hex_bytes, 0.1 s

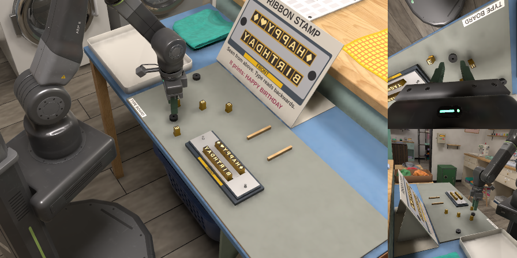R -74 998 1059, 0 100 0, -21 0 98, 38. Base. Camera 1072, -1 72 69, 100 1 0

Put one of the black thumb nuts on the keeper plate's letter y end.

8047FE85D800800800A68800800800
